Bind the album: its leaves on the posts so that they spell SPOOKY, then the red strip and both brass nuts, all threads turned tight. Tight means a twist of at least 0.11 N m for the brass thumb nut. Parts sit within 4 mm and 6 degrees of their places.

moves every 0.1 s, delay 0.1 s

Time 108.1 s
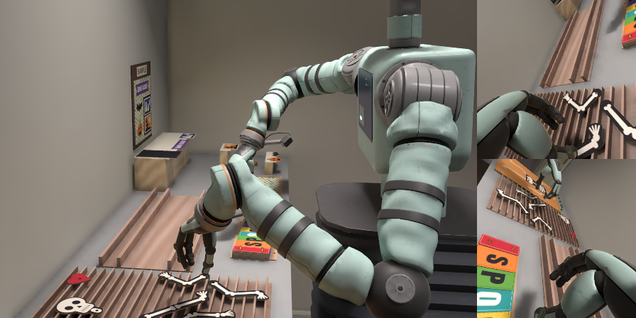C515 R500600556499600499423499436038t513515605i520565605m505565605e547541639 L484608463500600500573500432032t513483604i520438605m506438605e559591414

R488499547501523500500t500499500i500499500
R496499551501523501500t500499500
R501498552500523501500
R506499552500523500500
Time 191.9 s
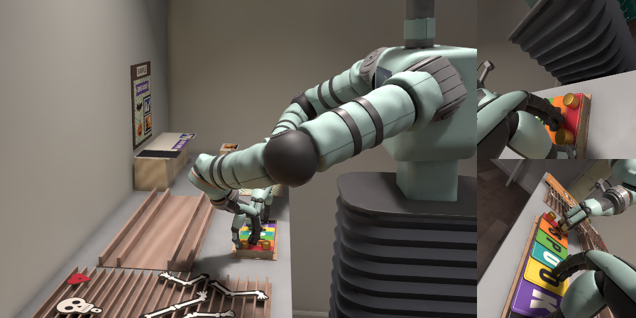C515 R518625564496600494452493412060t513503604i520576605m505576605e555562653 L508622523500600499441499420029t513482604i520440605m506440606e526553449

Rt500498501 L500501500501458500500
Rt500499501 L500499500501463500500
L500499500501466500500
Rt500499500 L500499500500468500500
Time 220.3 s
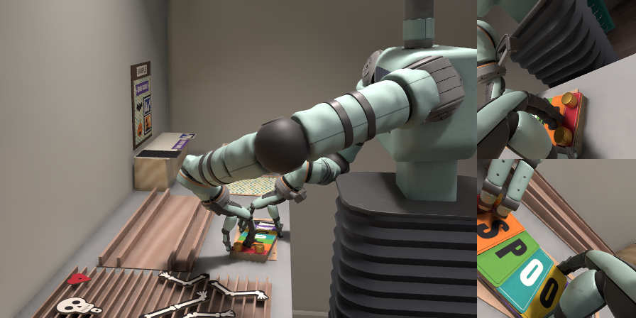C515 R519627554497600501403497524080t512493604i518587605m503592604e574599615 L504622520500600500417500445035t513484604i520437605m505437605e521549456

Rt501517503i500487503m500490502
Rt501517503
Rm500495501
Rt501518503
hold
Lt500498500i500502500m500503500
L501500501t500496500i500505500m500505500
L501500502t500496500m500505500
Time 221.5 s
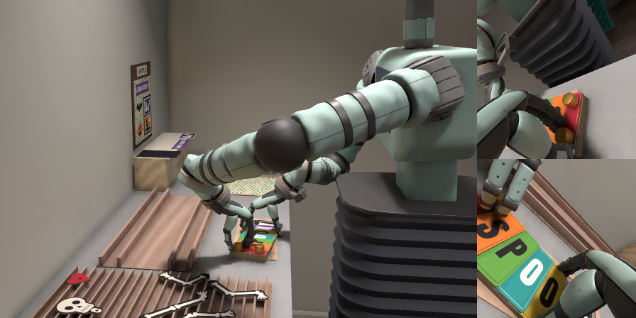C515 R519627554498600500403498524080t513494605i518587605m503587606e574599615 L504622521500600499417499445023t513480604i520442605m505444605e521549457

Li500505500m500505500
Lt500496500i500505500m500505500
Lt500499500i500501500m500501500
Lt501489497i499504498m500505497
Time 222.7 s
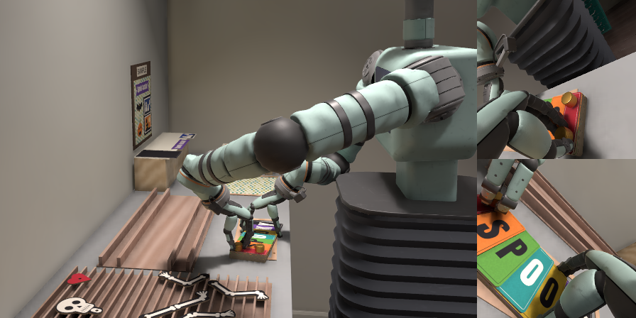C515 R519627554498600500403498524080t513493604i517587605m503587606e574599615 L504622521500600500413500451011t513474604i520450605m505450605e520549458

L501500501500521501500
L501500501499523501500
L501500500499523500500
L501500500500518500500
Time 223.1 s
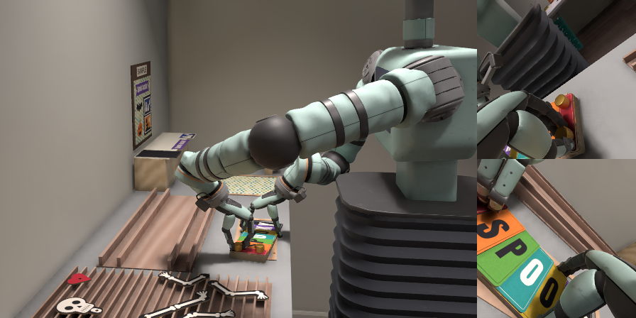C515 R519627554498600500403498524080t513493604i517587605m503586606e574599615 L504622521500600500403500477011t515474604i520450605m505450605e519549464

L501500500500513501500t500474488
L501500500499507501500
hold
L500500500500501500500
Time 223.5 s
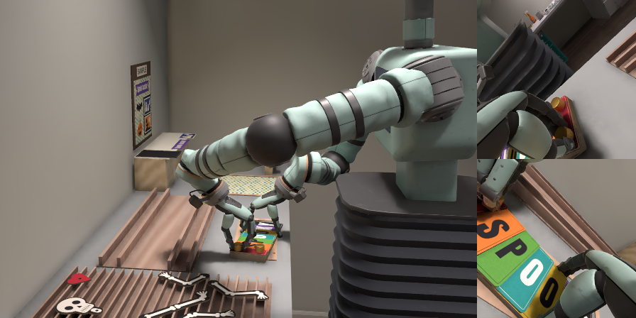C515 R519627554498600500403498524080t513493604i517587605m503586606e574599615 L504622521500600500400500493011t515474604i520450605m505450605e517549468

hold
L501500500
Lt499474489
L501500500500504501500
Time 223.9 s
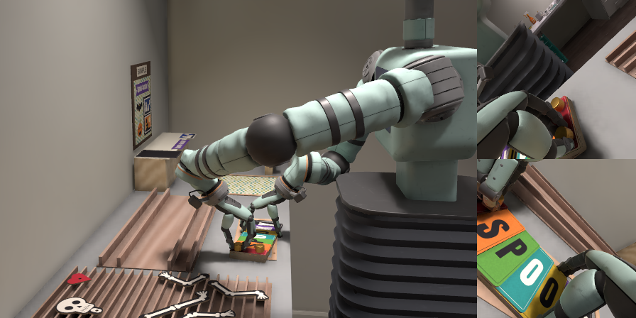C515 R519627554498600500403498524080t513493604i517587605m503586606e574599615 L504622521500600500400500494011t514474604i520450605m505450605e517549468

L501500500500508501500
L501500501499510501500
L500500501499510501500
L500500501500506500500
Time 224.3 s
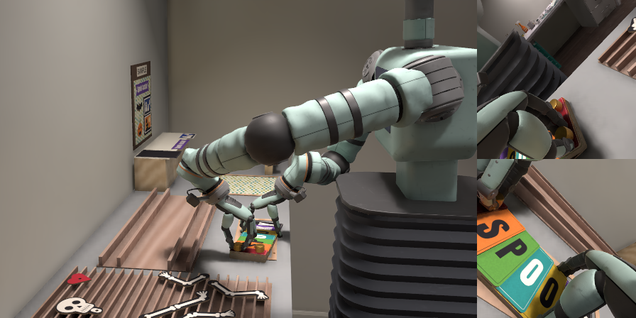C515 R519627554498600500403498524080t513493604i517587605m503586606e574599615 L504622521500600500400500507012t514474604i520450605m505450605e517549471

hold
hold
L501500500500505501500
L501500501500508501500
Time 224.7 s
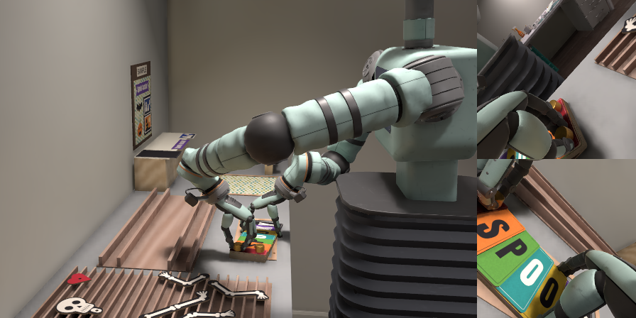C515 R519627554498600500403498524080t513493604i517587605m503586606e574599615 L504622521500600500400500510011t514474604i520450605m505450605e517549471

L500500501500510501500t499474488i498511496
L500500501500510500500
L501500501499506500500
hold
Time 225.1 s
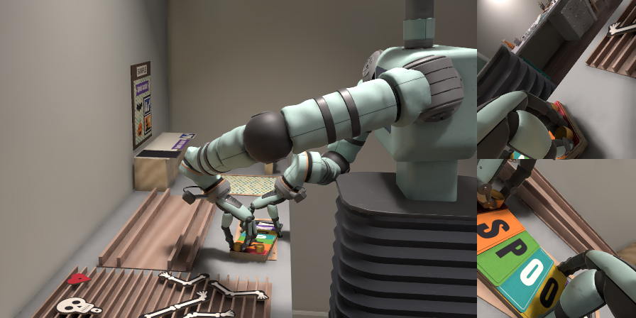C515 R519627554498600500403498524080t513493604i517587605m503586606e574599615 L504622521500600500403500523011t513474604i520450605m505450605e516549474

hold
L501500501500504501500
L501500501500508501500
L501500501500510501500
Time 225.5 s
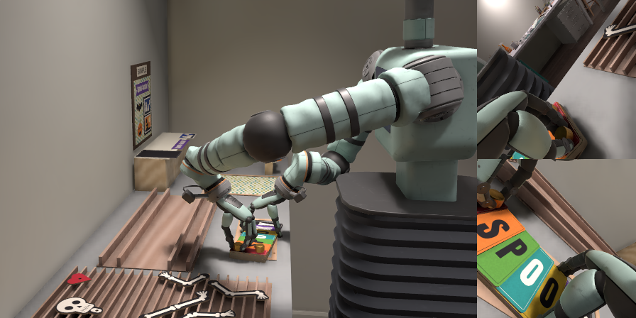C515 R519627554498600500403498524080t513493604i517587605m503586606e574599615 L504622521500600499404500528011t513474604i520450605m505450605e516549474

L501500501500510501500
hold
L500500501500502500500
Lt498474489
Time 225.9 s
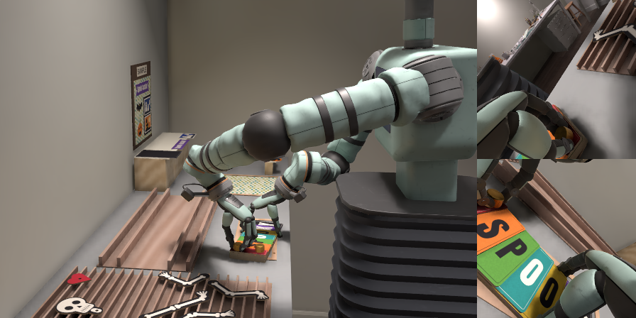C515 R519627554498600500403498524080t513493604i517587605m503586606e574599615 L504622521500600499407500537011t513474604i520450605m505450605e516549476

hold
L501500501
hold
hold
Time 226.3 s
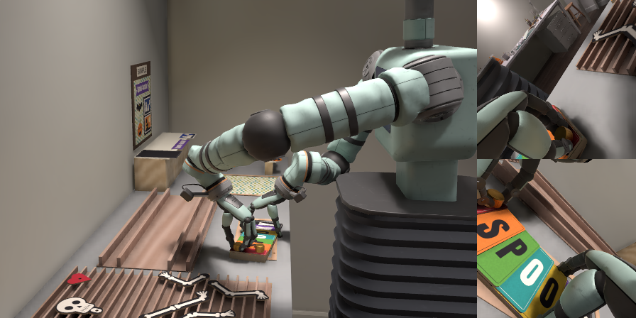C515 R519627554498600500403498524080t513493604i517587605m503586606e574599615 L504622521500600499407500538011t512474604i520450605m505450605e516549476

hold
hold
hold
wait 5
Lt501474489m500515493
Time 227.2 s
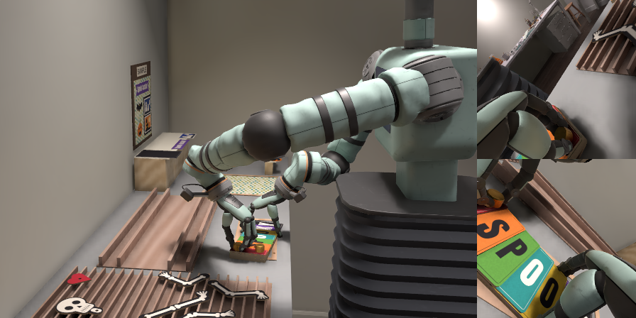C515 R519627554498600500403498524080t513493604i517587605m503586606e574599615 L504622521500600499407500538011t511474604i520450605m505450605e516549476

hold
hold
hold
Lt504473488i499510496m495514493
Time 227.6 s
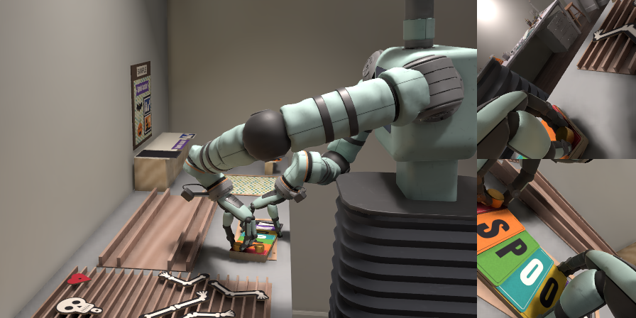C515 R519627554498600500403498524080t513493604i517587605m503586606e574599615 L504622521501600500407501538012t509475604i520451605m509449605e516549476

hold
Lt507473489m497515493
L501500501500502501500
L501500500500505501500
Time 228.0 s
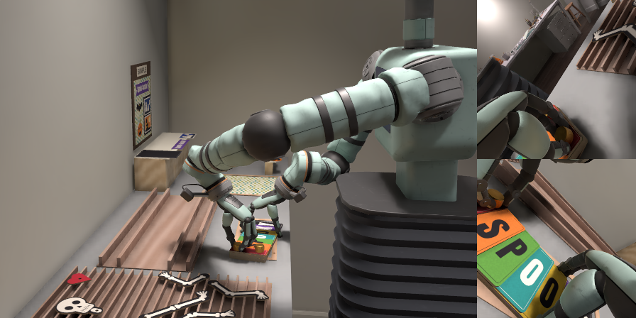C515 R519627554498600500403498524080t513493604i517587605m503586606e574599615 L504622521500600499407501538010t508474603i521451604m505451605e516549476

L500500500500508501500
L499500499500510501500t506473488
L499500499500509501500
L499500499500505501500
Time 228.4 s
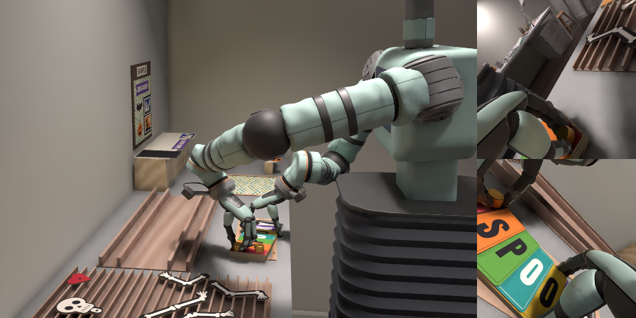C515 R519627554498600500403498524080t513493604i517587605m503586606e574599615 L504622521500600500413500549011t510474604i522451604m508451605e516549478

Lt507473488
Rt499517503i500485503
hold
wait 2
L499500499500504501500
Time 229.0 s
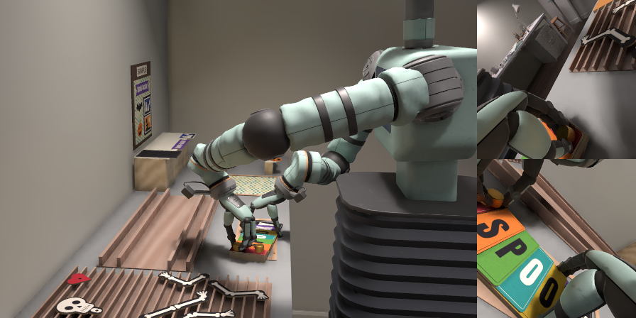C515 R519627554498600500403498524080t513493604i518586605m503586606e574599615 L504622521500600500414500551011t511474604i522450605m508451605e516549478

L499500499500508501500t508473488m496514492
L499500499500510501500e499497506
L500500500500510500500
L500500499500506500500t506473488i496512496m502504499
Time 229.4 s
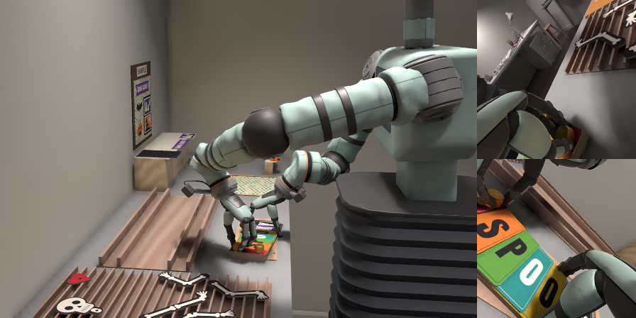C515 R519627554498600500403498525080t513493604i518586605m503586606e574599615 L504622521500600500420500560008t513474604i522449605m502456602e516548479

L500501498500502501500i496513495m503499501
R501501500
Lt503475488i497515495m501502499
hold
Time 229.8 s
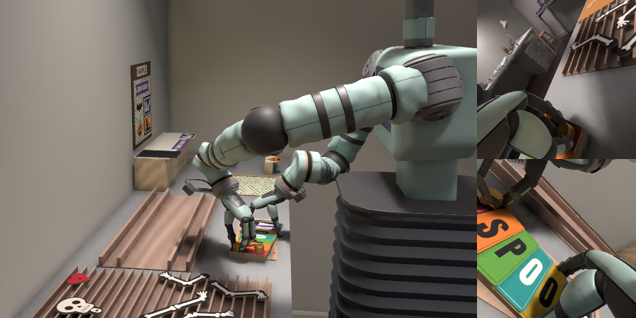C515 R519627554498600500403498525080t513493604i518586605m503586606e574599615 L504622522500600499423500564008t515472604i521447605m504457602e516548481

hold
Lt501482493i498511497
Lt500495499i499503499m500501500
Lt500501500i500499500m500499500
Lt500501500i500498500m500498500
Lt500501499i500498500m500497500
Lt500502499i500497500m500496500
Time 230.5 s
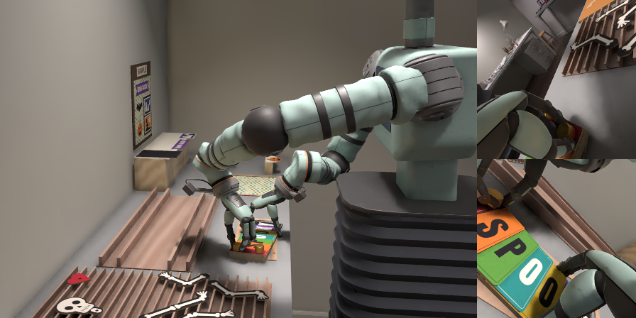C515 R519627554498600500403498524080t513493604i518586605m503586606e574599615 L504622522500600500423500564011t515475604i521446605m504456602e516548480

Lt500506500i500492501m500489502
Lt499509501i500488501m501482503
Lt498507501i500487501m501482503
Lt498503500i499487500m501491501
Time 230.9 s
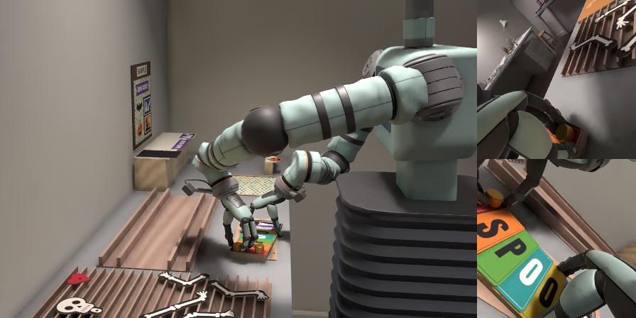C515 R519627554498600500403498524080t513493604i518586605m503586606e574599615 L504622521500600500423500564030t514483604i520441605m505439605e516548480

Li499488500m501498500
Lm501500501
hold
Li500498501
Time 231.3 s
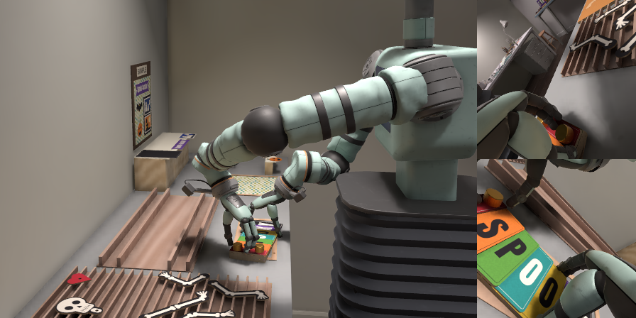C515 R519627554498600500403498524080t513493604i518586605m503586606e574599615 L504622521500600500423500564035t513483604i519431605m505438604e516548480

Li501504501
Li501508501
Li501508500
L500500500500498500500t500499500i500502499m500500501
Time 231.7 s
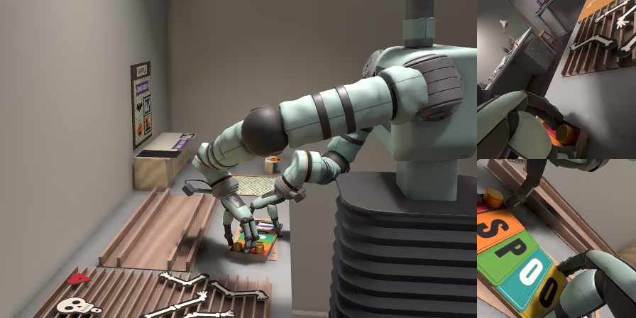C515 R519627554498600500403498525080t513493604i518586605m503586606e574599615 L504622521500600500423500564034t513483604i520434606m506439604e516548480

L500499499500493500500i499505500m500501501
L500499499500486501500t500494499i499506499m500502500
L500499500500476501500t501484497i498511498m500507498
Rt501517503m500496500 L500499501501467500500t502475492i498516496m499512496
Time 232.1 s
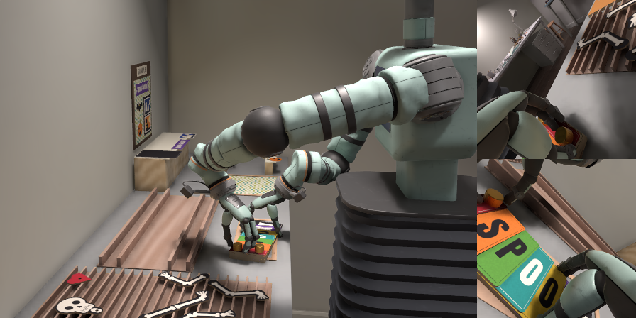C515 R519627554498600500403498525080t512493604i518586605m503586606e574599615 L504622520500600499414500551028t513479603i521437606m506441605e516548479

L500499502501459500500t502481494i498514497
L501498502501453500500t499510502i499501500m500494502
L501497502501450500500t499514503i497499500m501493502
Rt505518503 L501497502501449500500t498516503i498495501m501492502e509500463
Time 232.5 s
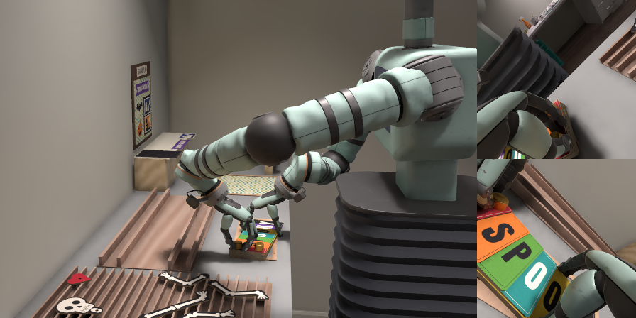C515 R519627555498600500403498525080t510493604i517586605m503586605e574599615 L503622520499600499401499489016t514473603i521445604m505443604e517549469

L502498503501449500500t500506501i498494501m501495502
L501498501501449500500t501500500i500498501m500499501
L500498500501451500500t500498500
L501498499501454500500e514492469
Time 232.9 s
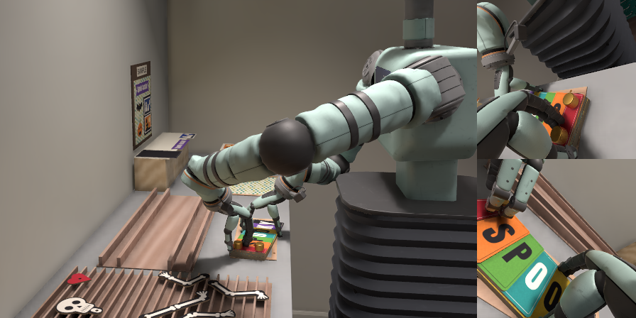C515 R519627555498600500403498524080t511493604i517586605m503586605e574599615 L504622521499600499443499418031t513482605i520439606m506438606e525548449

L501498500501459500500m500502500
L500499500501465500500
L500499500501469500500m500503499
L500499499500470500500
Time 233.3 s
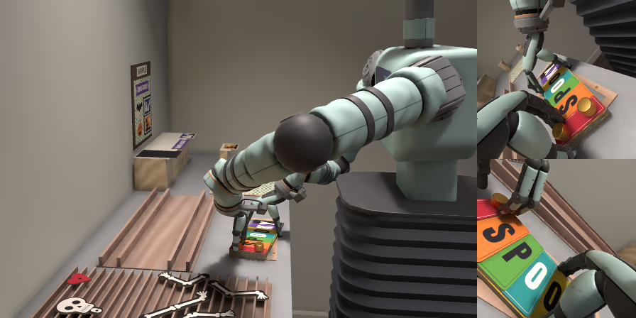C515 R519627554498600500403498524080t512493604i517586605m503586605e574599615 L504622521499600500495500400030t513482605i520439606m506438606e528543441

L501499499500471500500i500501499m499503499
L501498500501472500500
L501498500501473500500
Rt503517503i499486503 L500498499500473500500i500502500
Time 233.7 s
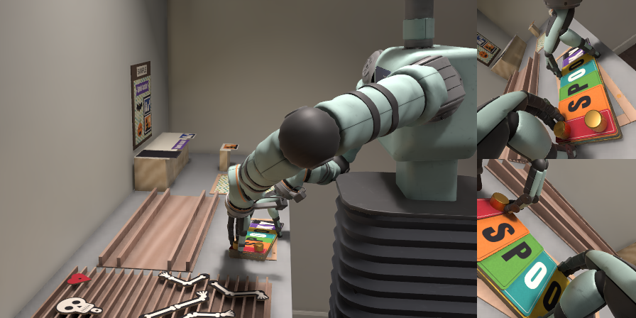C515 R519627554498600500403498524080t512493604i518586605m503586605e574599615 L504622521500600500537500407030t513482605i520439605m505440605e531544437

L500499499500473500500
L500499500501474500500i499503500
L500499500501473501500
L501499500500472501500i499504499m500499500
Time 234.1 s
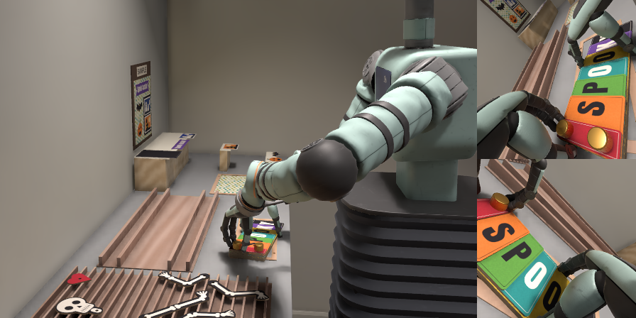C515 R519627554498600500403498524080t513493604i517586605m503586605e574599615 L503622520500600500567500426029t512482605i520439606m505441605e536553435

L502499500500477500500
L502499501500484500500
L501499501500491500500
L501499500
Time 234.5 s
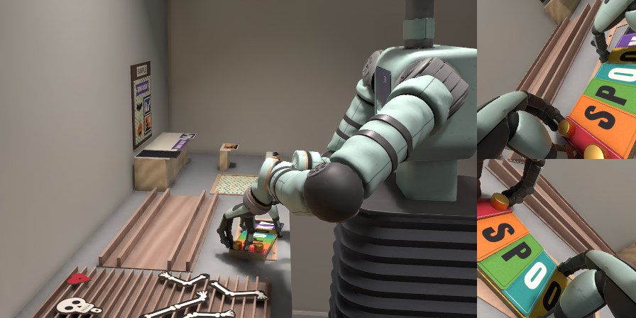C515 R519627554498600500403498524080t513493604i517586605m503586605e574599615 L504622520500600500586500450029t512482605i520440605m505440605e539562437

hold
L502499500
L502499501t500496500i500499500m500503500
L502499505t500495500m500505500
L501499508499500500500t500495500
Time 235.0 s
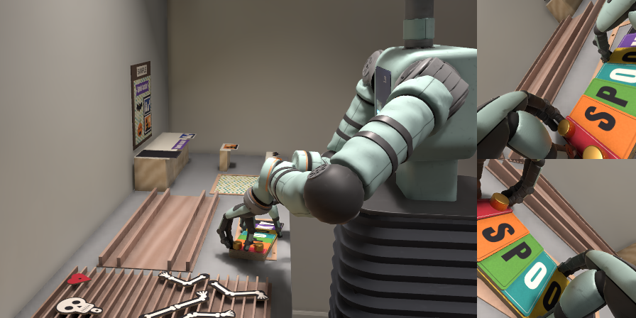C515 R519627554498600500403498524080t513493604i517586605m503586605e574599615 L504622520500600500587500451028t513481605i520440605m505440605e540563437

Lt500495500i500499500m500505500
L501499502500502500500t500498499i500500501m500501500
L500498500500508500500t501494498i500503500m500502499
L500498500500514500500t501494499i500505500m500502499
